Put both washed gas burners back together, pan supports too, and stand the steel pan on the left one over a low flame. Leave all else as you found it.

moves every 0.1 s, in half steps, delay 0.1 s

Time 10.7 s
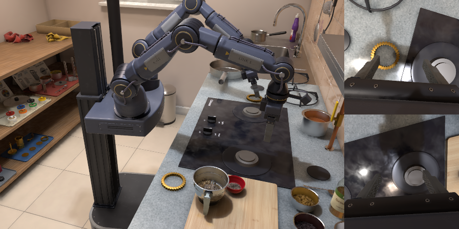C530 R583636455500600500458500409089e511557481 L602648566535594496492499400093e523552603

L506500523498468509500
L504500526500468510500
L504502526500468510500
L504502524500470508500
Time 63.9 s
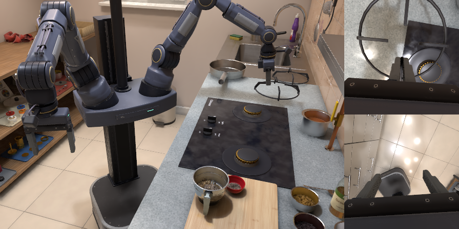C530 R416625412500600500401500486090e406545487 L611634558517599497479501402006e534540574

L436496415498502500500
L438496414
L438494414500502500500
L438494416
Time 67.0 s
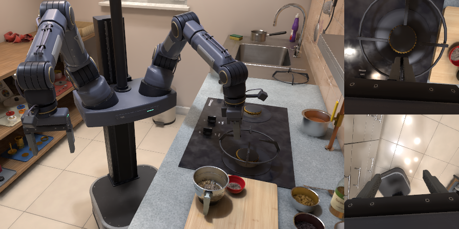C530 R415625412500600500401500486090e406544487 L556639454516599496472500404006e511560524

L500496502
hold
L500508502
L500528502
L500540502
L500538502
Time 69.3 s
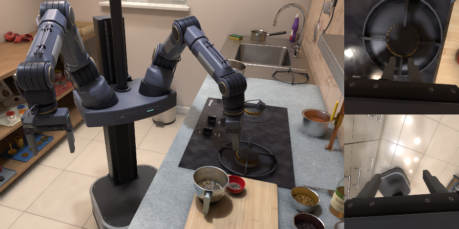C530 R415625412500600500401500486090e406544487 L556647454516599496472501404026e512562522

L499470502
L500482502
hold
hold
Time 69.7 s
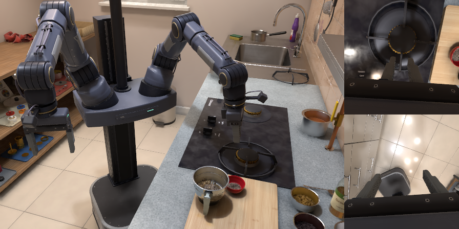C530 R415625412500600500401500486090e406544487 L556640454516599496472501404026e511560523

hold
B498502500
B491509500
B482518500
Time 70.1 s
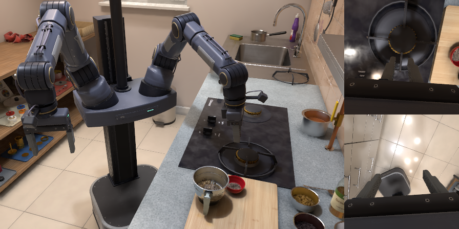C530 R415625412500600500401500486090e406544487 L556640454516599496472501404026e511560524

B473527500
B466534500
B461539500
B458542500
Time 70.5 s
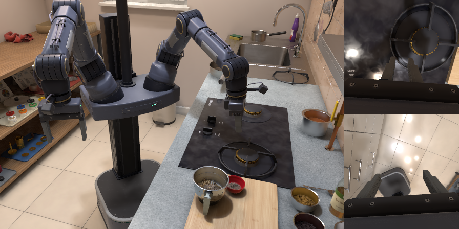C530 R421625430500600500401500486090e410544503 L562640472516599496472501404026e516560539

B457543500
B457543500
B460540500
L501498504 B467533500
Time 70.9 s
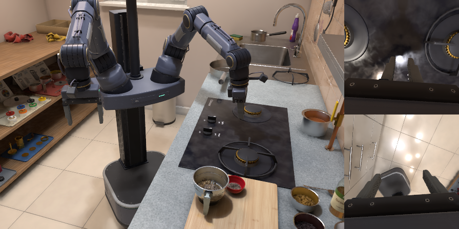C530 R428624456500600500401500486090e418544528 L569640498516599496472501404026e523560564

B474527500
B482518500
B491509500
hold
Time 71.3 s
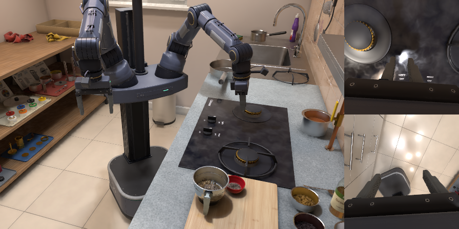C530 R433624469500600500401500486090e423545544 L574640512516599496472500404026e528561580

hold
hold
hold
hold
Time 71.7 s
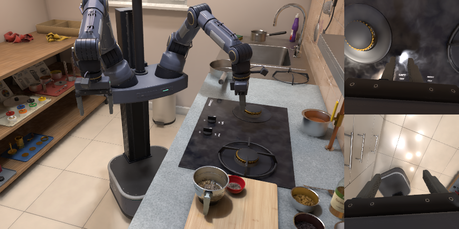C530 R432625469500600500401500486090e423545545 L573640511516599496472501404026e528560581

hold
hold
L512498522500500500503
L525498543
L540500562
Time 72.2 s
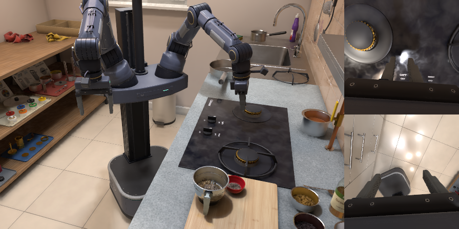C530 R432625469500600500401500486090e423544545 L574640513516599496472501404026e529559582

L549500575
L555498583500498500500
L556498587
L556500587
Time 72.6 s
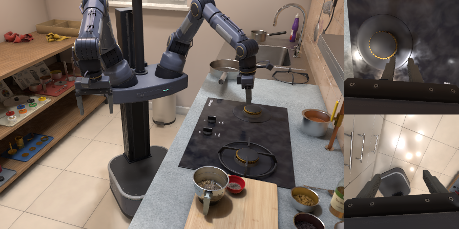C530 R432625469500600500401500486090e423544545 L583640526516599496472500404026e533552590

L557500589
L554500586
L557498589500498500500
L556498587
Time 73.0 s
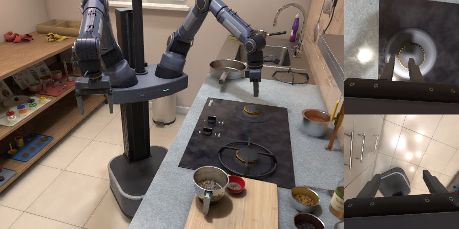C530 R432625469500600500401500486090e423544545 L597641547516599496472500404029e540547600

L557500589
L556500587
L557500589
L557500589500498500500
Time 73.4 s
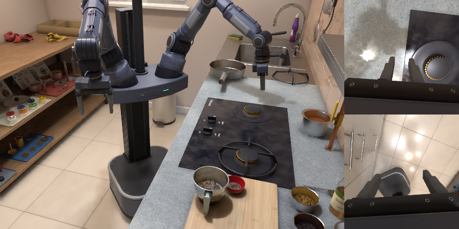C530 R432625469500600500401500486090e423545545 L608641563516599496473500404029e546544610

L554500588
L554498586
L556498585
L554498586500498498500
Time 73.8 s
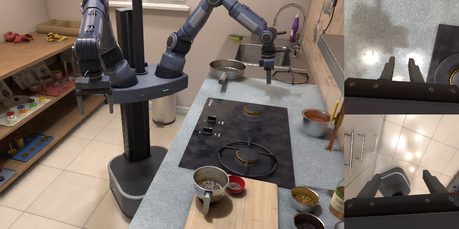C530 R432625469500600500401500486090e423545545 L622641584516599496474500403029e552544619

L554500586
L556500585
L556500585
L554498588502498500500
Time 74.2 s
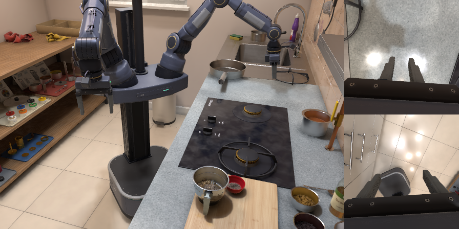C530 R433625469500600500401500486090e423545545 L635641603517598495475500403029e559546626

L554498588
L554500588
L556500587
L557498589500498500500
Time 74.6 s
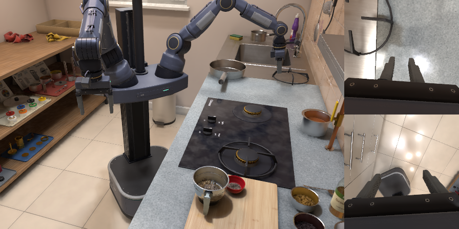C530 R433625469500600500401500486090e423545545 L647641621517599496476501403029e566552631

L553500584
L548500579
L544500570
L534498554
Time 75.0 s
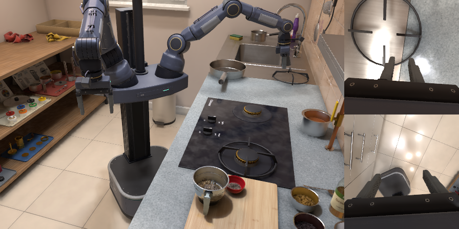C530 R433625470500600500401500486090e423545545 L660642640516599496476500403029e575561638

L522498538
L509498520500498498500
L501498506
hold
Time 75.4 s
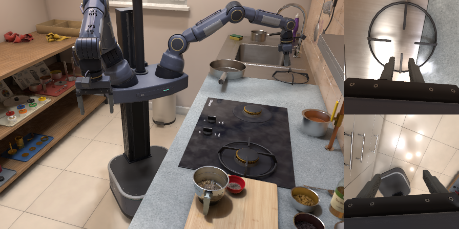C530 R433624470500600500401500486090e423545545 L666642649516599496477500403029e580567642

hold
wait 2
L496496501
L496496499
hold
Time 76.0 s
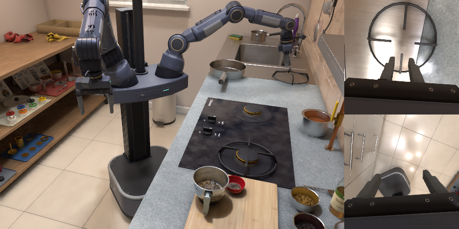C530 R433625470500600500401500486090e423545545 L666642649517599496477500403029e580567642

hold
hold
L496518501
L494538501
L494544501
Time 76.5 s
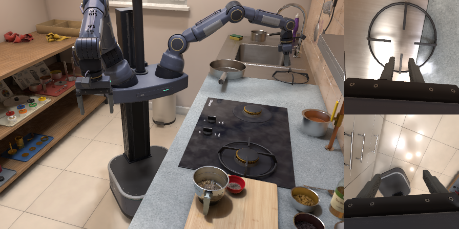C530 R433625470500600500401500486090e423545545 L665643648517598496477500403029e580567642

L496532501
L496528501
L498524500
L498514500
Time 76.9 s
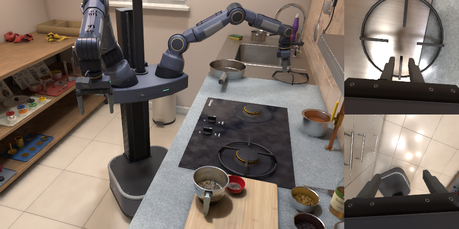C530 R433625470500600500401500486090e423545545 L665652648517599496477500403029e581569642

hold
hold
L497496503500500500471
hold
hold
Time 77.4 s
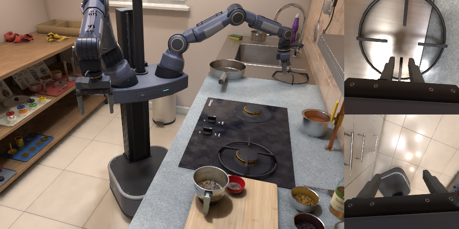C530 R433625470500600500401500486090e423545545 L665654648517599496477500403029e581570642

hold
hold
hold
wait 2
L498476500
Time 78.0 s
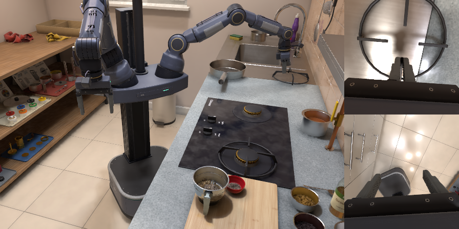C530 R433625470500600500401500486090e423545545 L665654648517599496477500403006e581570642

L495454497
L480446476e477464481
L462454454500502498500
L447466433
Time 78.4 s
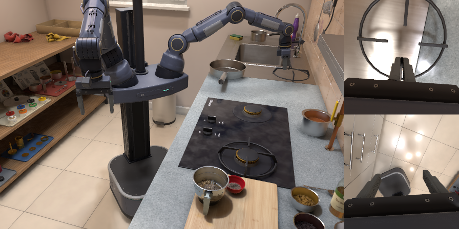C530 R433624470500600500401500486090e423545545 L663647647516599496477500403006e579566640

L438476423
L434484415
L437488419500502500500
L435492417
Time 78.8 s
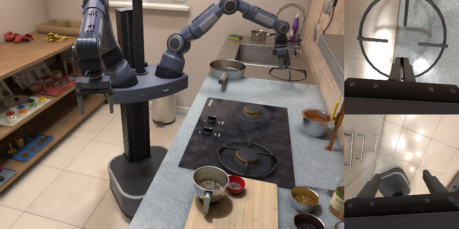C530 R433625469500600500401500486090e423545545 L651642630517599497477501403006e569554634

L435492417
L435490419498502500500
L434490415
L435492417500502500500
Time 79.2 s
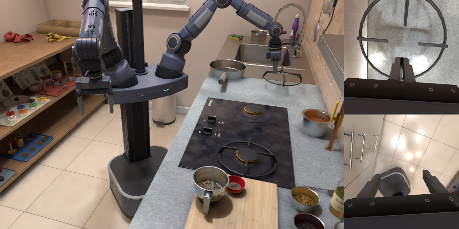C530 R433625469500600500401500486090e423545545 L637641612516599496475500403006e559546629

L437492419
L437492419
L435492417498502499500
L434492415
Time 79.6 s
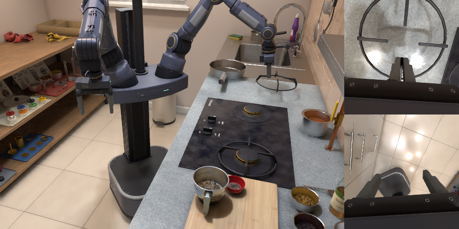C530 R433625469500600500401500486090e423545545 L623640594516599497475501403006e552542624

L435492419500502500500
L435492421e470496460
L436492417
L436492417498502499500
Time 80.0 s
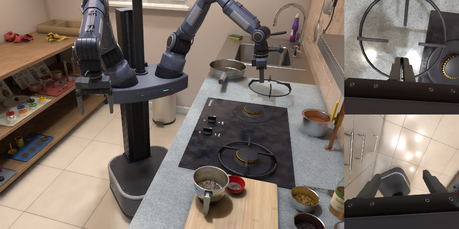C530 R433625469500600500401500486090e423545545 L610639578516599496474501404006e545540617

L435492417
L435494419500502500500
L437496419500502500500
L443498425
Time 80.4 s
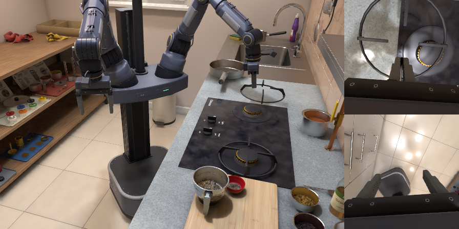C530 R432625469500600500401500486090e423544545 L594638557516599496473501404006e538541609

L449500434
L459500450500502498500
L471498464
L486498483
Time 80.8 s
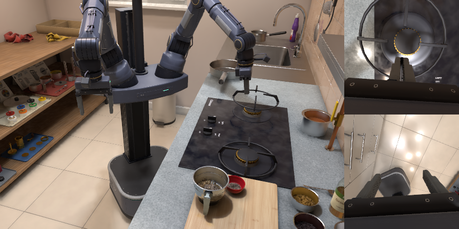C530 R432625469500600500401500486090e423544545 L583638542517599496472501404006e533543601

L497496497498500500500
hold
hold
L499498502
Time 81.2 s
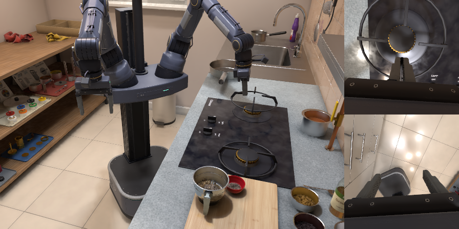C530 R432625469500600500401500486090e423544545 L581638540516599496472500404006e532544600

hold
L501498504
hold
L501498504
hold
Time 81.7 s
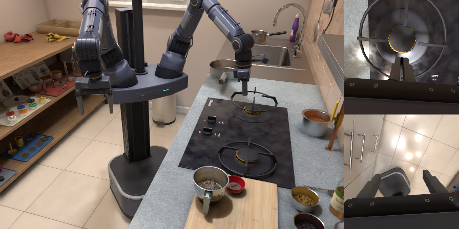C530 R432625469500600500401500486090e423544545 L582639540516599496472500404006e532544600

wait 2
L500518502
L500538502
L500540502
L500534502
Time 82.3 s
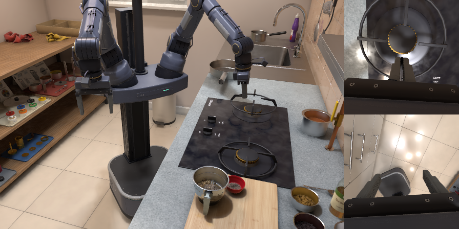C530 R432625469500600500401500486090e423544545 L582643540516599496472500404006e533545598

L499528504
L499520504
L500514502
L500518502500500500520
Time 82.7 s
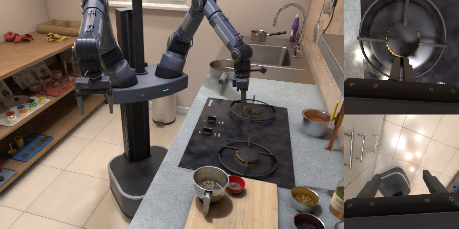C530 R432625469500600500401500486090e423544545 L582650540516599495472500404006e534548595

hold
hold
hold
L499500502
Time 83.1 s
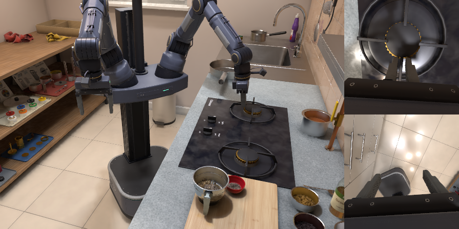C530 R432625469500600500401500486090e423544545 L582652540516599496472500404023e534549594

hold
hold
hold
L500476502
L500456510500500500508
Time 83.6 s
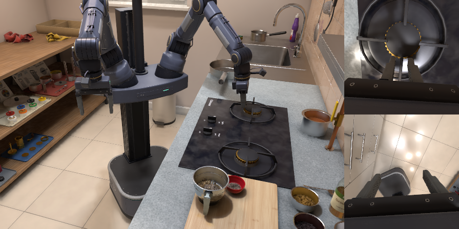C530 R432625469500600500401500486090e423544545 L582653540516599496472500404026e534549594

L505452538502492500500
L510460567504484501500
L513470587507480504500
L514478601507478504500
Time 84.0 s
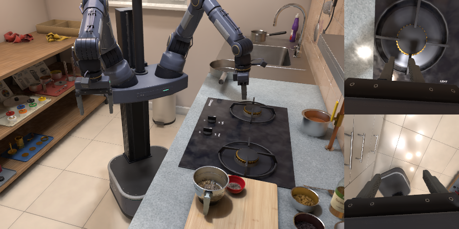C530 R432625469500600500401500486090e423544545 L583644547516599498477502403034e533543601

L516486607507476504500
L515492605508476506500
L515498603508474506500
L515500603508476506500
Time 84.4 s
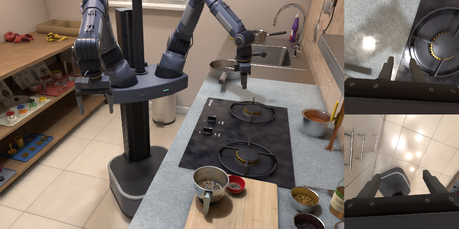C530 R432625469500600500401500486090e423544545 L586640570512599506495506400034e534537612

L514498608508476506500
L514498608508476506500
L513498606508476506500
L514500601507476504500e506496525
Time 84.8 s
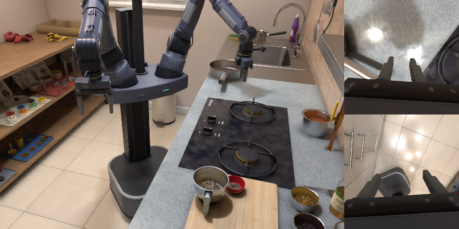C530 R432625469500600500401500486090e423545545 L590640592506599513513512402034e536535622

L515500603507476504500
L513502604508476506500
L513504604506476507500
L512508600506476507500
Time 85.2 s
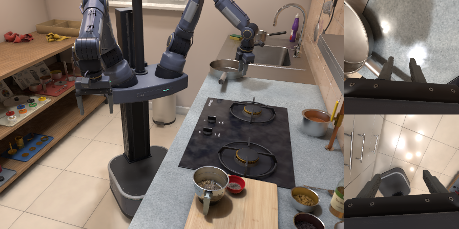C530 R432625469500600500401500486090e423545545 L593640612500598517528517405034e538534628

L511512594506478507500
L510514582503482505500
L509510562503486503500
L507508544502490501500
